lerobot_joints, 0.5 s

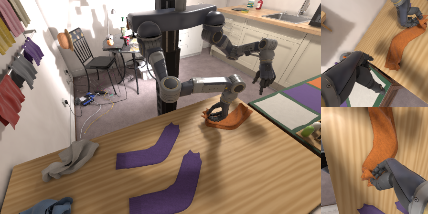R joints 3 74 -85 70 76 -98 19, 408 -4 838, -48 -55 -68, 45 51 -73, 2, tips 16 40 123, 21 58 125, 4 57 125, -12 54 122, -28 56 109. L joints 86 57 -69 110 75 -83 -18, 424 320 924, 0 0 -100, -85 52 0, 70, tips 15 12 123, 15 -103 125, 6 -43 74, -10 -40 66, -22 -39 60. Torso joints 530. Base. Camera 836 -507 1449, -67 31 -67, 44 90 -3
{"right_j1.pos": 2.7, "right_j2.pos": 73.6, "right_j3.pos": -85.3, "right_j4.pos": 70.2, "right_j5.pos": 76.1, "right_j6.pos": -98.2, "right_j7.pos": 18.6, "right_grip.pos": 2, "right_thumb_x.pos": 15.9, "right_thumb_y.pos": 40.5, "right_thumb_z.pos": 122.7, "right_index_x.pos": 21.1, "right_index_y.pos": 57.9, "right_index_z.pos": 124.7, "right_middle_x.pos": 4.1, "right_middle_y.pos": 57.5, "right_middle_z.pos": 124.9, "right_ring_x.pos": -12.2, "right_ring_y.pos": 53.9, "right_ring_z.pos": 122.0, "right_little_x.pos": -28.1, "right_little_y.pos": 56.1, "right_little_z.pos": 109.2, "left_j1.pos": 85.5, "left_j2.pos": 57.1, "left_j3.pos": -68.7, "left_j4.pos": 110.1, "left_j5.pos": 74.7, "left_j6.pos": -82.9, "left_j7.pos": -18.0, "left_grip.pos": 73, "left_thumb_x.pos": 14.6, "left_thumb_y.pos": 12.4, "left_thumb_z.pos": 122.9, "left_index_x.pos": 15.3, "left_index_y.pos": -102.7, "left_index_z.pos": 124.7, "left_middle_x.pos": 6.1, "left_middle_y.pos": -43.3, "left_middle_z.pos": 74.2, "left_ring_x.pos": -10.1, "left_ring_y.pos": -39.9, "left_ring_z.pos": 65.9, "left_little_x.pos": -21.6, "left_little_y.pos": -39.3, "left_little_z.pos": 59.7, "t1.pos": 530.1, "forward.pos": 0.0, "left.pos": 0.0, "turn_left.pos": 0.0}

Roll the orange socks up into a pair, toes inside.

{"right_j1.pos": -9.3, "right_j2.pos": 74.3, "right_j3.pos": -86.6, "right_j4.pos": 49.6, "right_j5.pos": 79.6, "right_j6.pos": -102.7, "right_j7.pos": 11.0, "right_grip.pos": 0, "right_thumb_x.pos": 15.9, "right_thumb_y.pos": 46.9, "right_thumb_z.pos": 120.7, "right_index_x.pos": 21.0, "right_index_y.pos": 53.5, "right_index_z.pos": 123.6, "right_middle_x.pos": 4.1, "right_middle_y.pos": 55.0, "right_middle_z.pos": 123.9, "right_ring_x.pos": -12.2, "right_ring_y.pos": 52.9, "right_ring_z.pos": 122.0, "right_little_x.pos": -27.5, "right_little_y.pos": 55.1, "right_little_z.pos": 109.2, "left_j1.pos": 85.6, "left_j2.pos": 57.0, "left_j3.pos": -68.8, "left_j4.pos": 110.2, "left_j5.pos": 74.6, "left_j6.pos": -82.9, "left_j7.pos": -18.0, "left_grip.pos": 73, "left_thumb_x.pos": 14.6, "left_thumb_y.pos": 12.4, "left_thumb_z.pos": 123.1, "left_index_x.pos": 15.1, "left_index_y.pos": -105.6, "left_index_z.pos": 123.8, "left_middle_x.pos": 6.1, "left_middle_y.pos": -43.3, "left_middle_z.pos": 74.1, "left_ring_x.pos": -10.2, "left_ring_y.pos": -40.0, "left_ring_z.pos": 66.4, "left_little_x.pos": -21.2, "left_little_y.pos": -39.2, "left_little_z.pos": 60.2, "t1.pos": 530.9, "forward.pos": -0.2, "left.pos": -0.3, "turn_left.pos": 0.0}
